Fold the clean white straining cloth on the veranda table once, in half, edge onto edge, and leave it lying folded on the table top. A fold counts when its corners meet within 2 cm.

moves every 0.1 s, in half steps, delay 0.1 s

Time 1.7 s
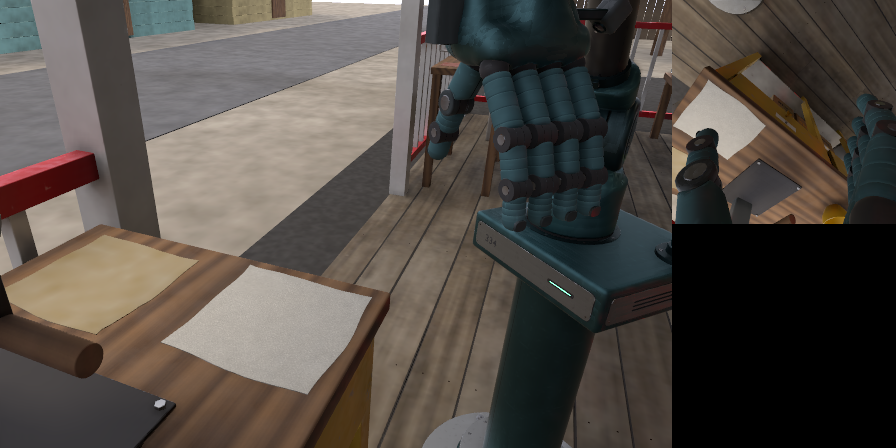C526 R532534343500600500538500408126t500424645i535574647m512574647r488574647l465574647

hold
R490504513500492500500t500503500i500496500m500496500r500496500l500496500
R476512536500478500500t500507500i500493500m500493500r500493500l500493500
R466522556500466500500t500510500i500490500m500490500r500490500l500490500
R463528561500462500500t500510499i500490499m500490499r500490499l500490499
R461534559500462500500t500509499i500490499m500490499r500490499l500490499
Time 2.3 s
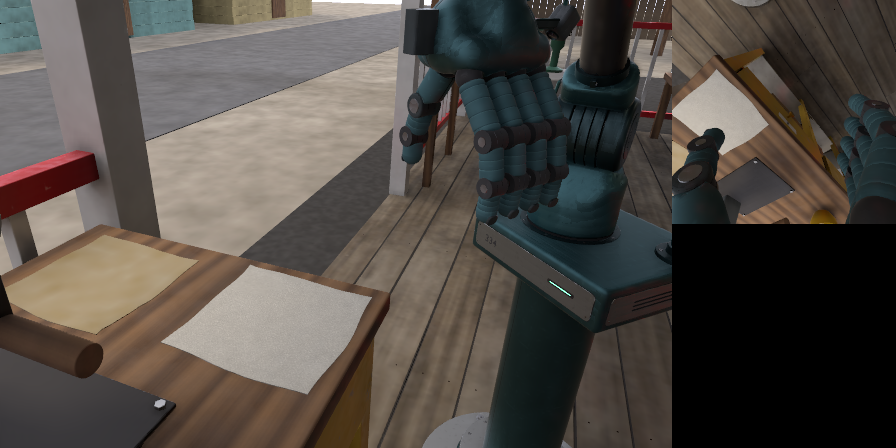C526 R527537351500600500553500415114t500432645i535565647m512565647r488565647l465565647

R460542561500462500500t500508500i500490500m500490500r500490500l500490500
R461548562500464500500t500507499i500490500m500490500r500490500l500490500
R461552562501464502500t500507499i500489500m500489500r500489500l500489500
R463556561501462502500t500507499i500488500m500488500r500488500l500488500
R461558559500462500500t500508500i500488500m500488500r500488500l500488500
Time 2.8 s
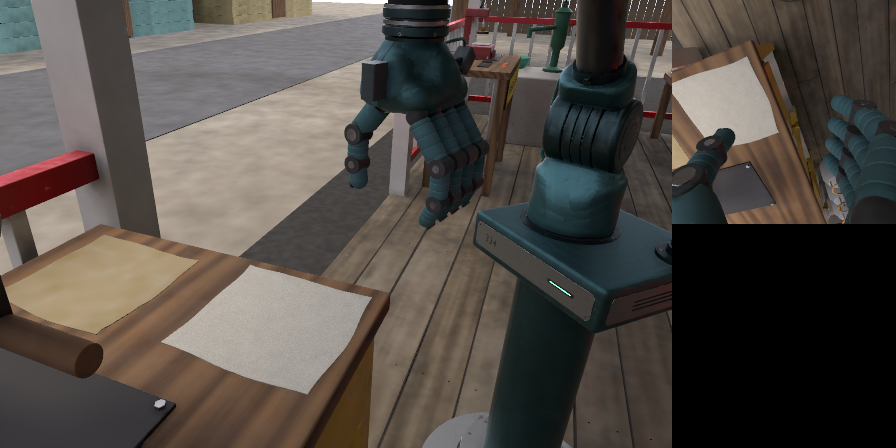C526 R516549366500600500578500437089t500442645i535549646m512549646r488549646l465549646

R463558558500464500500t500509500i500488500m500488500r500488500l500488500
R465558554500468500500t500510500i500488500m500488500r500488500l500488500
R477544538501476502500t500511500i500488500m500488500r500488500l500488500
R489520518t500511500i500494500m500494500r500494500l500494500
Rt500511500i500495500m500495500r500495500l500495500
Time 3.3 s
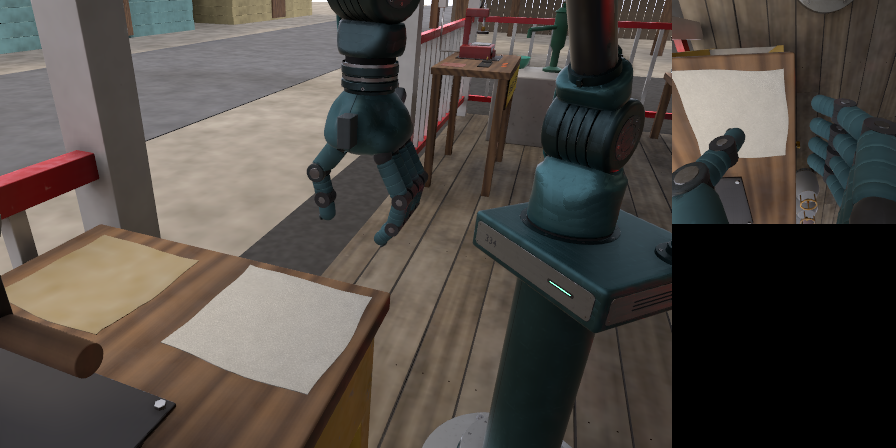C526 R508562378500600500592500460060t500453645i535531647m512531647r488531647l465531647

R500500500t500511500i500496500m500496500r500496500l500496500
R500500500500500500500t500511500
Rt500512500
Rt500505499i500497500m500497500r500497500l500497500
Rt500501500i500499500m500499500r500499500l500499500
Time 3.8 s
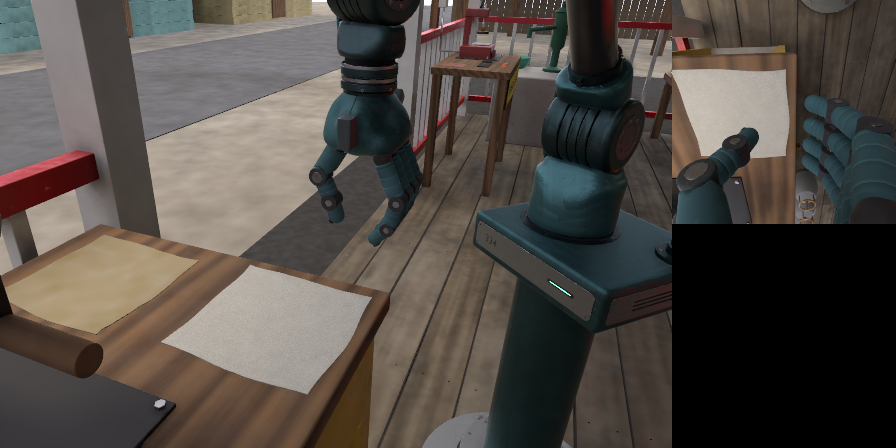C526 R508562379500600500592500461042t500466645i535527647m512527647r488527647l465527647

R496506498t500502500
R479526491t500504499i500499500m500499500r500499500l500499500
R462550483t500512497i500497499m500497499r500497499l500497499
R451566479t500502500i500501500m500501500r500501500l500501500
R448572479t500501500
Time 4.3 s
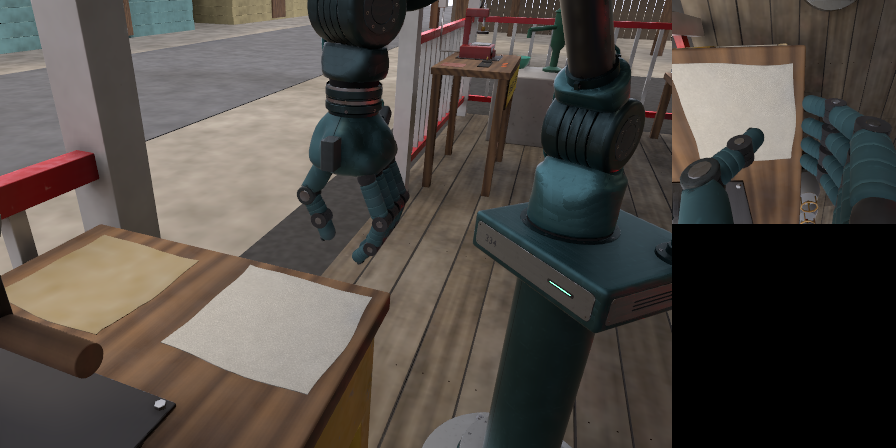C526 R503569376500600500592500461034t500472643i535524646m512524646r488524646l465524646

R446576478t500498501
R451576479
R462570483
R475556490498502501500
R488542495500502503500
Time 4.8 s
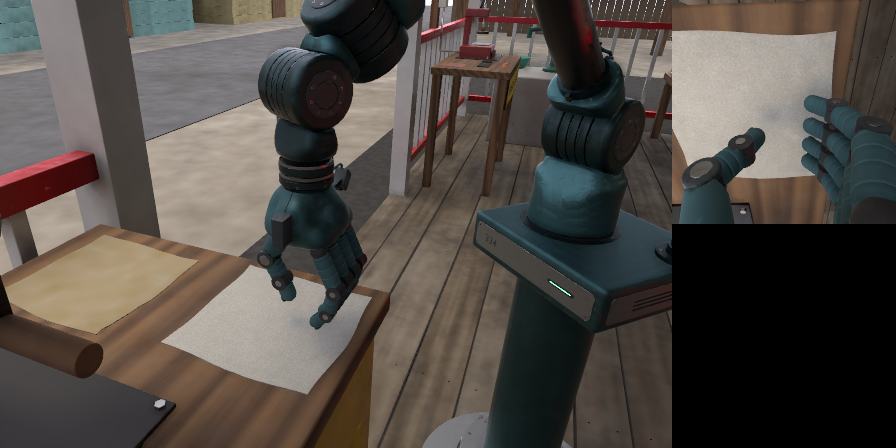C526 R491587371500600500592500461037t500472644i535526646m512526646r488526646l465526646

R496530498
R500524500
R500520500
R500512500
hold
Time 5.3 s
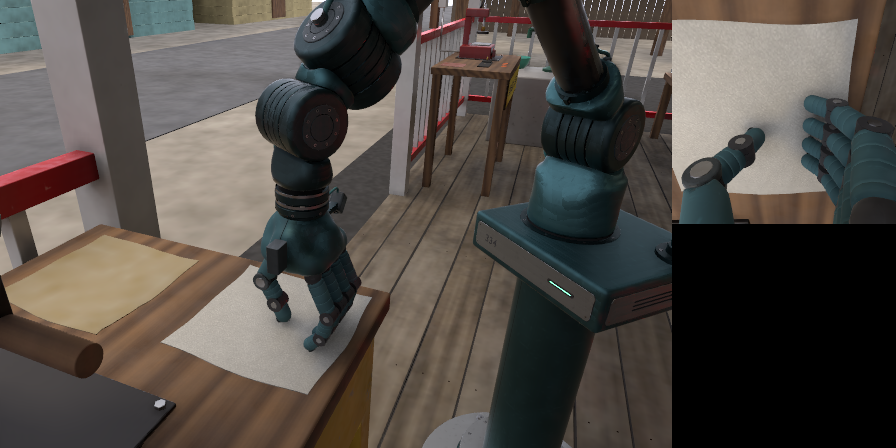C526 R490594371499600500592501460036t500471644i535526646m512526646r488526646l465526646

R500508500501500502500
hold
hold
R515508495i500501501m500501501r500501501l500501501
R535508486501498502500
R547506481501496502500
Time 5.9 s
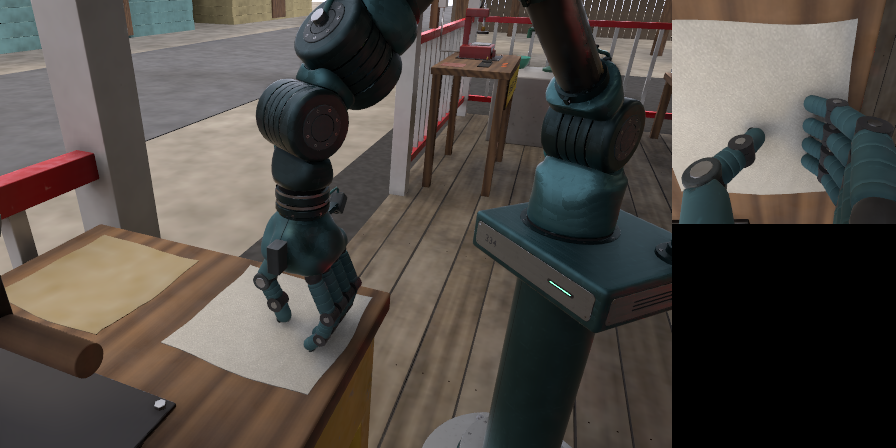C526 R491594371499600500592501460036t500471644i535526646m512526646r488526646l465526646

R545506482500496500500m500502501r500502501l500502501
R535498488502496506500i500503501m500503501r500503501
R526482491506498513500l500503501
R525474489510500521500
R528474487512502529500i500500499m500500499r500500499l500500499
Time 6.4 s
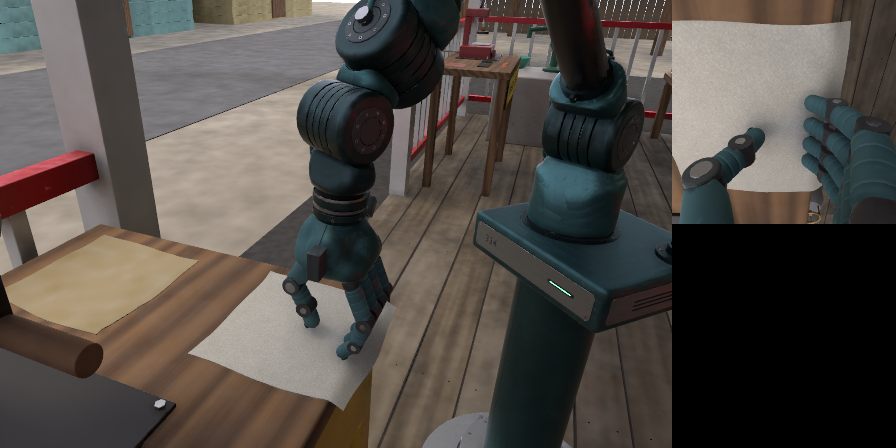C526 R500592367495600502593505463038t500471644i535527647m512527647r488527647l465527647

R538484486514500535500r500499499l500499499
R544492483516500537500
R545502482517500535500m500499500
R544506481517500538500
R537514484516500537500
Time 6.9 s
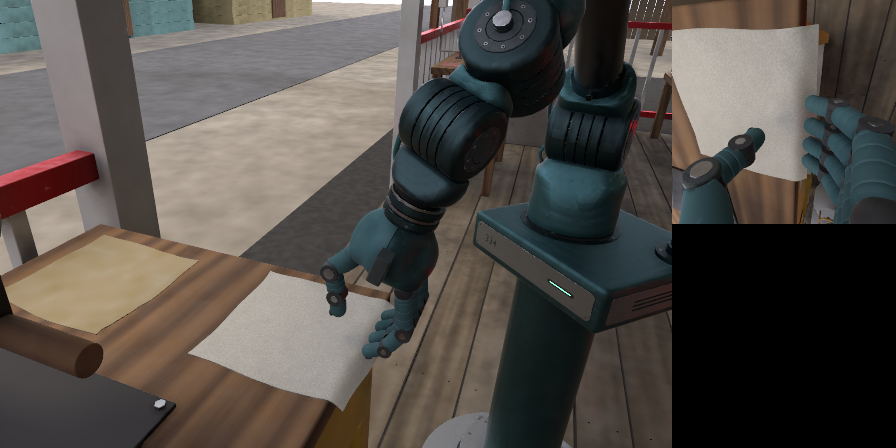C526 R509589364467594513586535464037t500471644i535527646m512527646r488527646l465527646

R531522487516500537500
R522532492516500537500
R516536494516500537500
R504536499516500537500
R494530502516500537500
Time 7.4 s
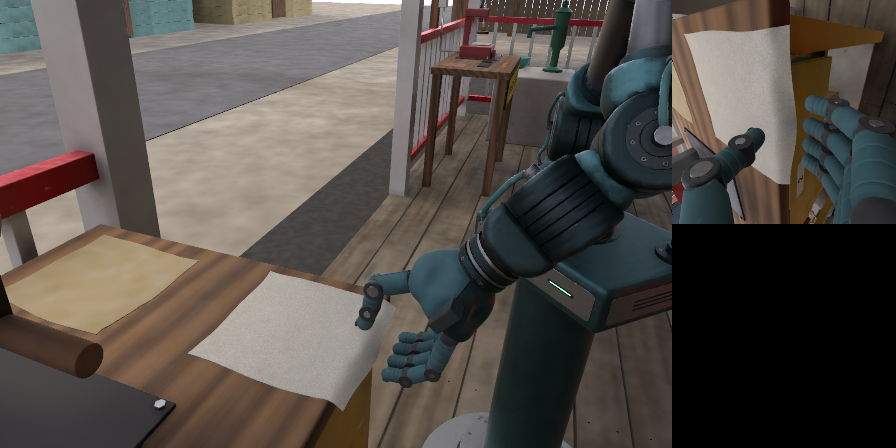C526 R515594361439576524570565471037t500471644i535527646m512526646r488527646l465527646

R482522507515500532500
R474512512512500526500
R477504510507500518500
R488502505
hold
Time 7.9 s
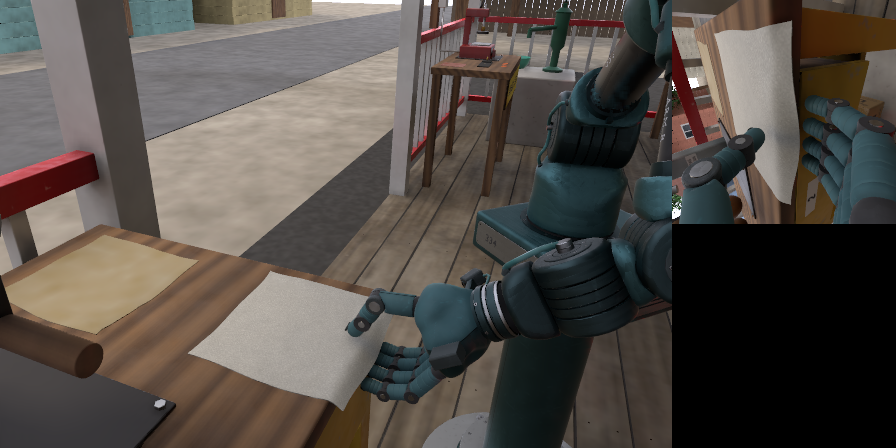C526 R511599363423555531551583479037t500471644i535527646m512526646r488527646l465527646

R500500500501500502500
hold
hold
R498494501t500502500i500499500m500498500r500498500l500498500
R498488501t500505500i500496500m500495500r500496500l500495500
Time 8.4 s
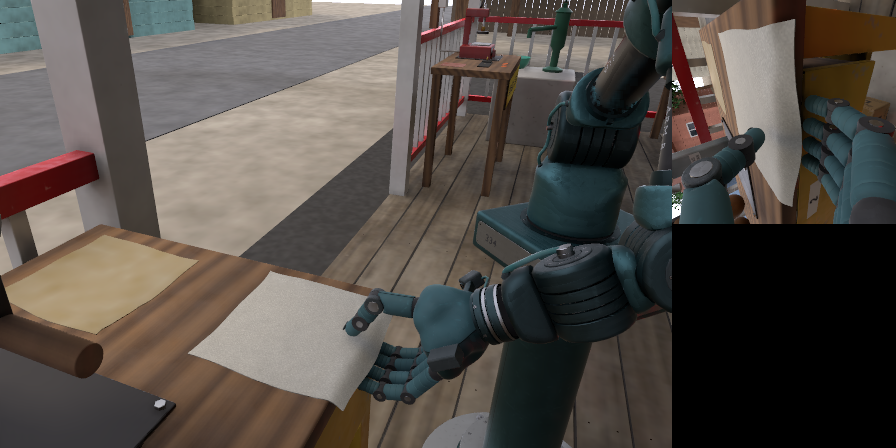C526 R510599363422554532550584480037t500471644i535527646m512526646r488527646l465527646

R500484500r500496500
R502486499t500505500i500496500m500495500r500496500l500495500
R502490499t500505500i500496500m500495500r500496500l500495500
R503494500i500496500m500495500r500496500l500495500
R504496499t500504500i500496500m500495500r500496500l500495500
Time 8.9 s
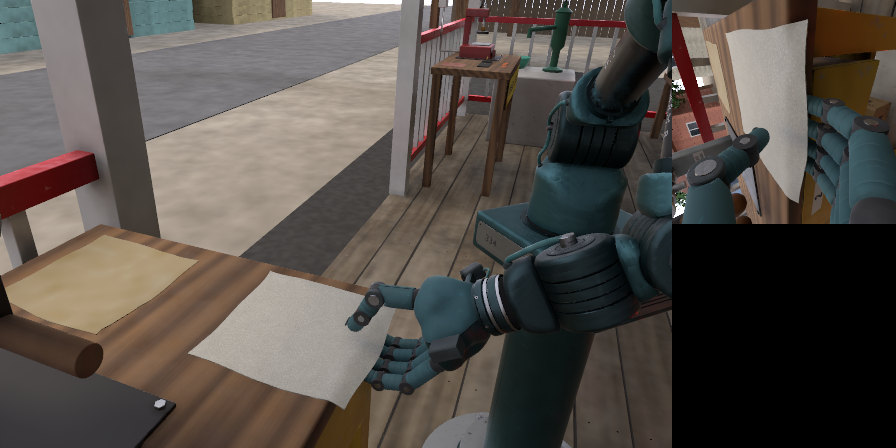C526 R511596363422554532550584480026t500476644i535522646m512520646r488522646l465521646

Rt500504500i500496500m500495500r500496500l500495500
R503500497t500504500i500496500m500495500r500496500l500495500
R503500497t500504500i500496500m500495500r500496500l500495500
R504500499t500504500i500496500m500495500r500496500l500495500
R504500499t500504500i500496500m500495500r500496500l500495500
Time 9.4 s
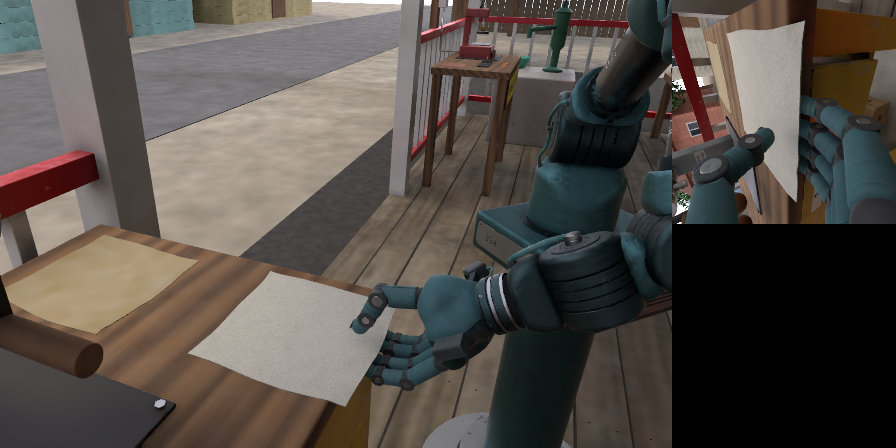C526 R511595363422554532550584480015t500481644i535517646m512513647r488516646l465513646

Rt500504500i500496500m500495500r500496500l500495500
Rt500504500i500496500m500495500r500496500l500495500
Rt500504500i500496500m500495500r500496500l500495500
Rt500504500i500496500m500495500r500495500l500495500
Rt500504500i500496500m500495500r500495500l500495500
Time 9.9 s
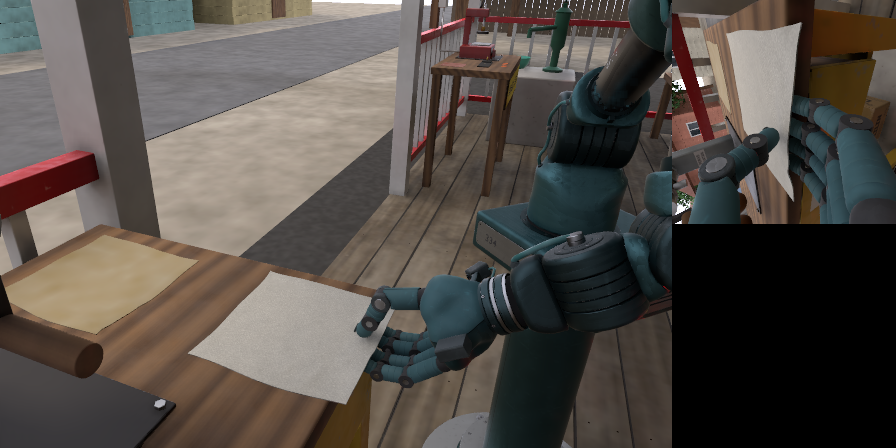C526 R512595362422554532550584480004t500486644i535511646m512506647r488510646l465506647

Rt500504500i500496500m500495500r500495500l500495500
Rt500504500i500496500r500495500
Rt500505500i500496500r500495500
Ri500496500r500495500
Rt500506500i500495501
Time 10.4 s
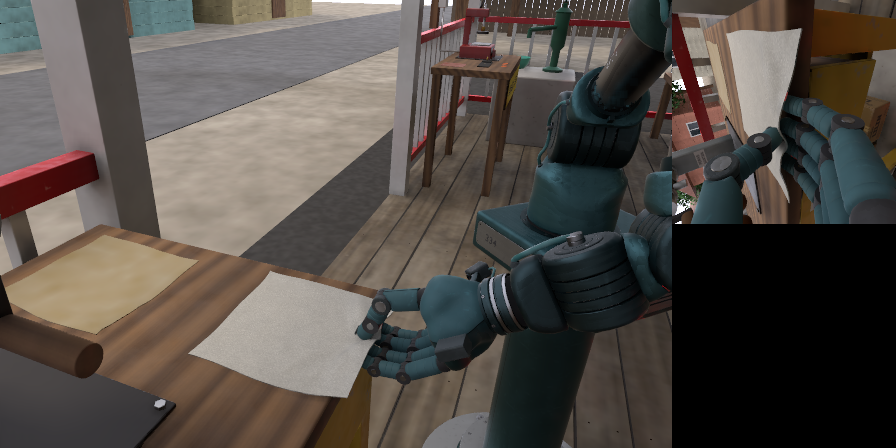C526 R512595362422554532550584480000t500489645i535505646m512503648r488504647l465501647

Rt500503499i500501500r500498499
Rt500507497i500499499m500496498r500497498l500498499
Rt500509496i500498499m500494498r500495498l500497499
Rm500494497
Rt500509496
Ri500499499
hold
R494494502495500488500
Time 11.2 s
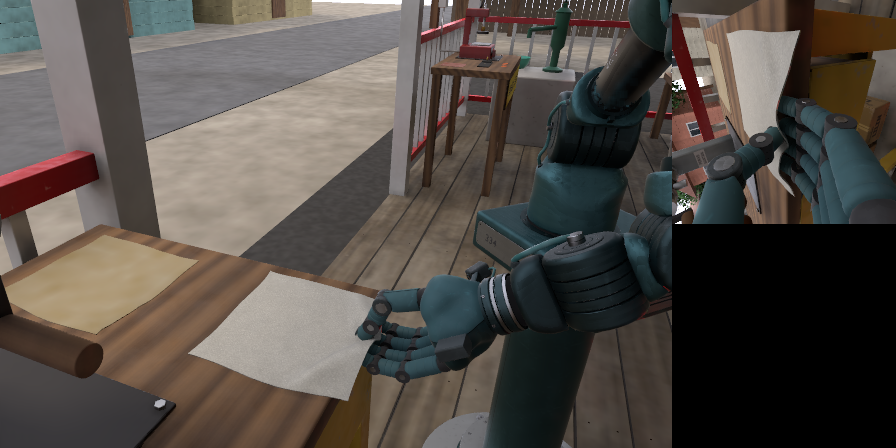C526 R512595362422554532550584480000t500490645i535501646m512503648r488503648l465497646

R488484505489500475500
R482476507485502468500
R481476508486500465500
R479480510484500463500
R475484511484500463500
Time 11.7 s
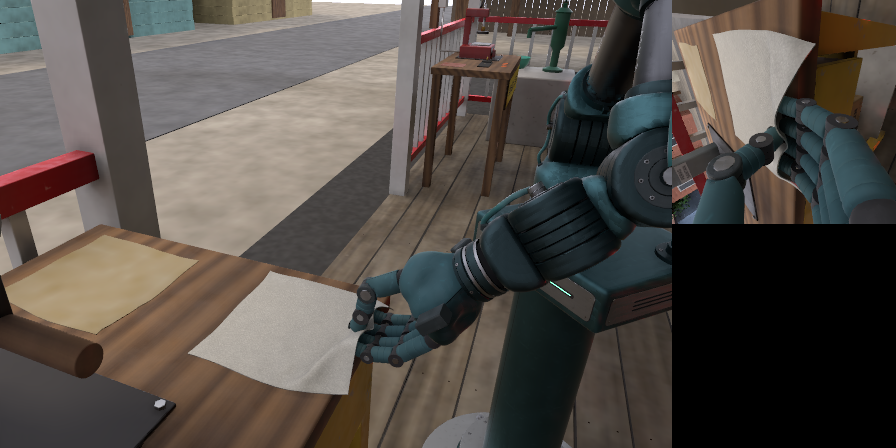C526 R509592363435571527565571473000t500490645i535500645m512503648r488503648l465497646

R471488512484500463500
R466490513484500463500
R463494516484500463500
R458494518484500463500
R452496520484500463500
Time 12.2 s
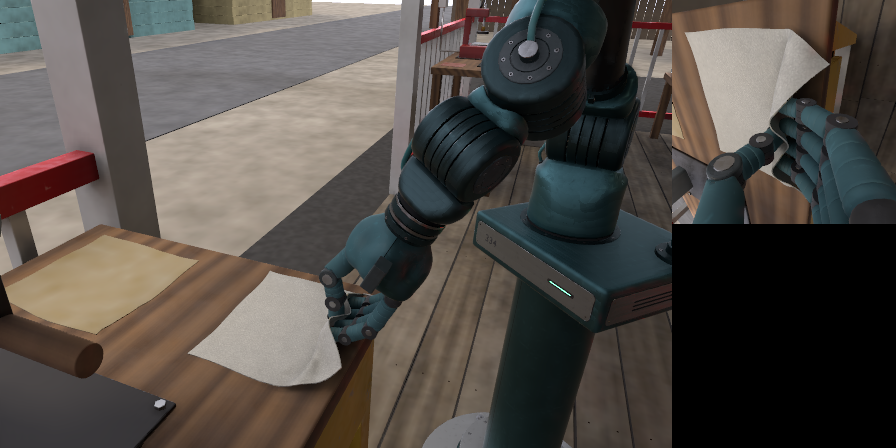C526 R502589366461590517584543466000t500490645i535500645m512503648r488503648l465497646

R446496523483498465500
R440498525483498465500
R434498528484500466500
R433500529489500475500
R431502530493500482500
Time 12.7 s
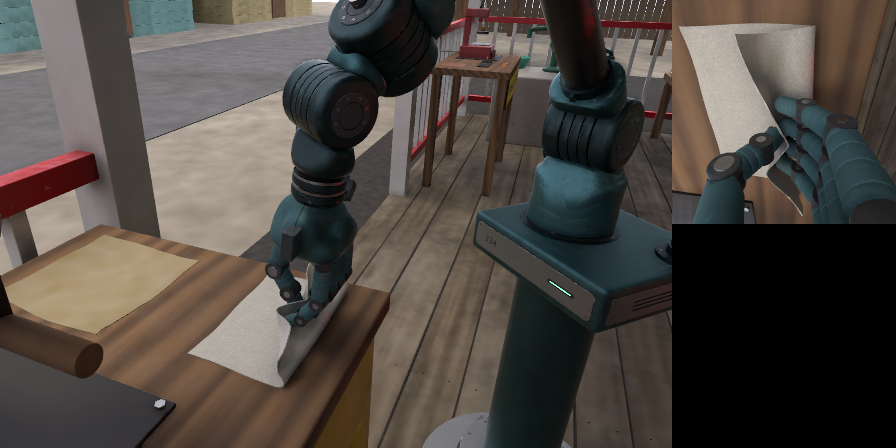C526 R489588372491599504592510463000t500491645i535500645m512503648r488503648l465497646

R440506525495500488500
R450510522
R463512516
R472514511
R482512507
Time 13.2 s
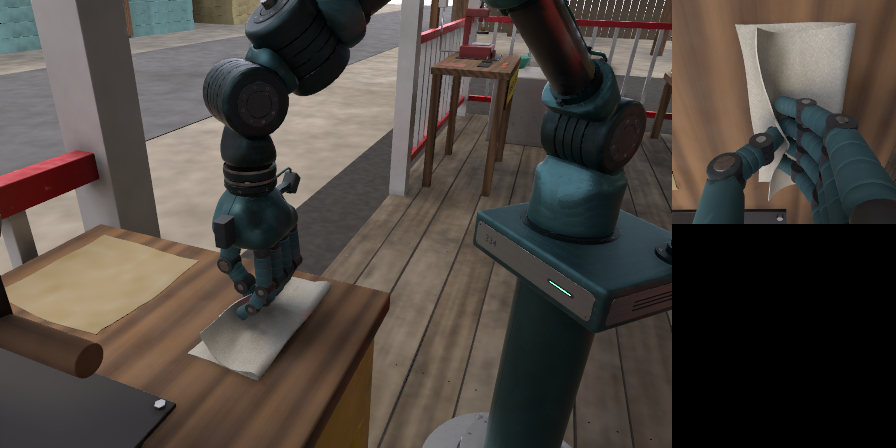C526 R475590378500600500593500462000t500491645i535500645m512503648r488503648l465497646

hold
hold
hold
R500498500t500507497i500502501m500496498r500497498l500502500
R498498501t500491501i500518504m500513502r500513502l500517504
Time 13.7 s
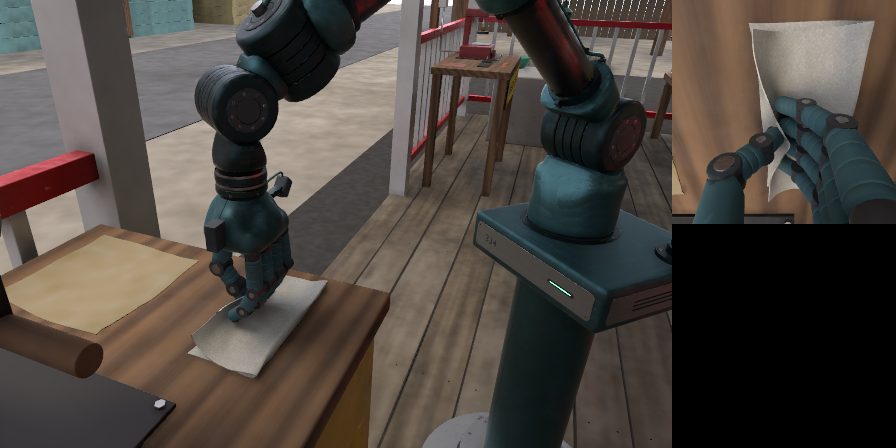C526 R473591379500600500593500462000t500491645i535501645m512503648r488503648l465497646

R496496501t500469502i500538504m500531502r500531502l500540504
R494492502t500455500i500549500m500544500r500544500l500551501
R490482503
R488470505t500471497l500522497
R495452510i500509498m500514497r500513497l500511497
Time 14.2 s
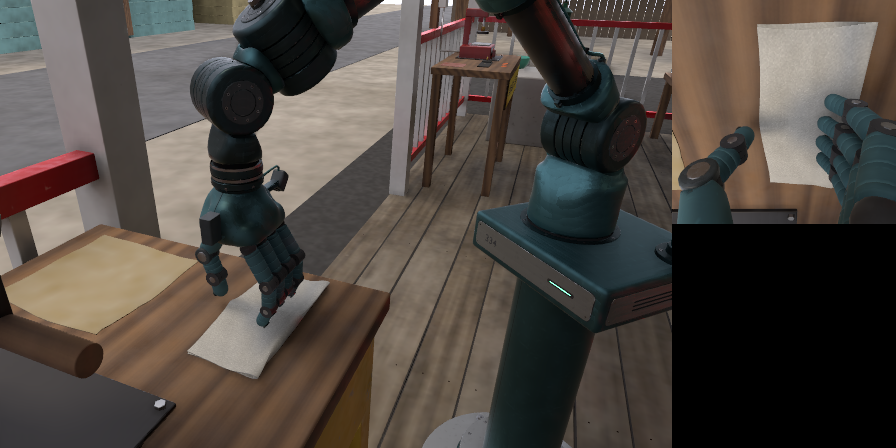C526 R471589379500600500593500462070t500456647i535548648m512544649r488544649l465547649

R508438512m500508498r500508498
R523424515l500503499
R536422517
R549422521
R559432523
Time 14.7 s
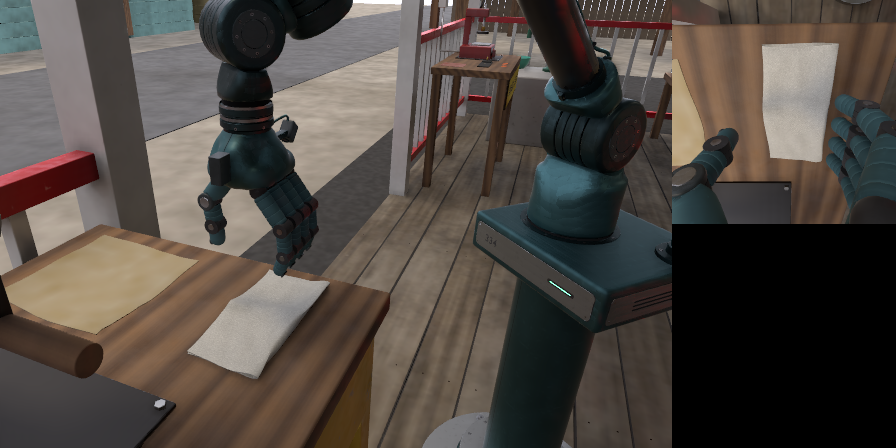C526 R476572383499600500593500462091t500444645i535554646m512554647r488554646l465554647

R567442526
R567454526
R544472518
R518490506
hold
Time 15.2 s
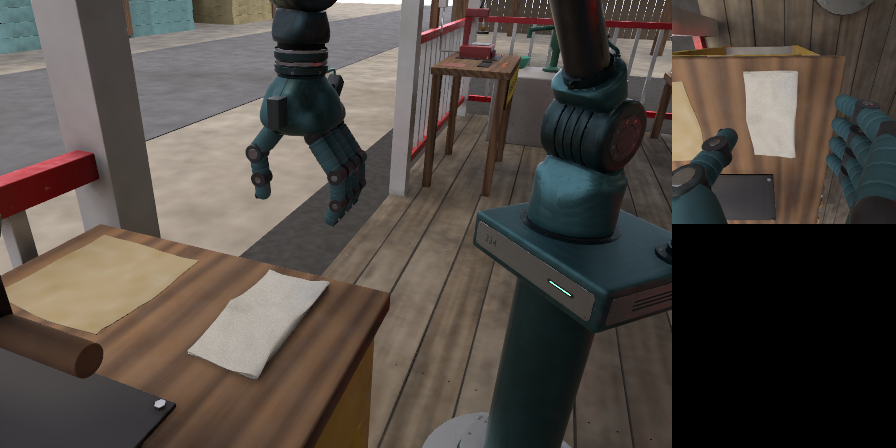C526 R490560388499600500593501462092t500444644i535554646m512554647r488554646l465554647

hold
hold
hold
hold
hold
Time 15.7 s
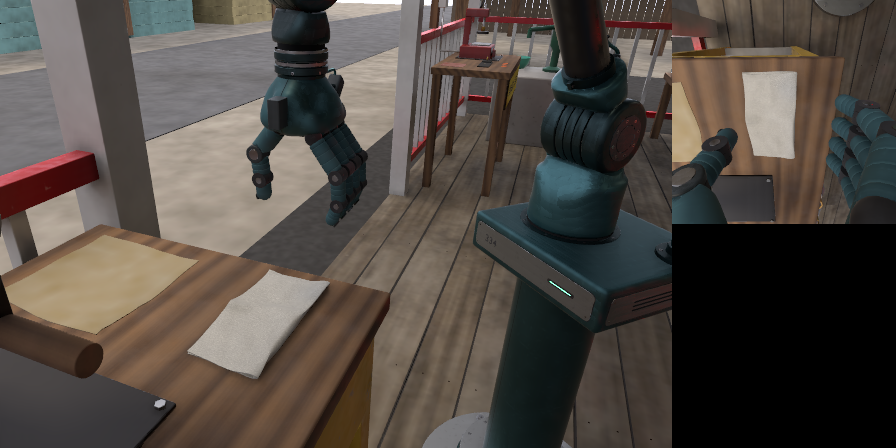C526 R490560388500600500593500462092t500444644i535554646m512554647r488554646l465554647

hold
hold
hold
hold
hold
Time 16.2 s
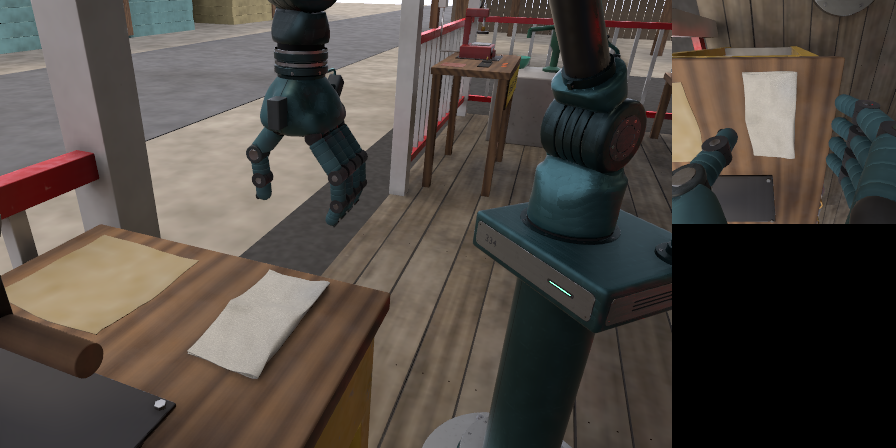C526 R490560388500600500593500462092t500444644i535554646m512554647r488554646l465554647

done
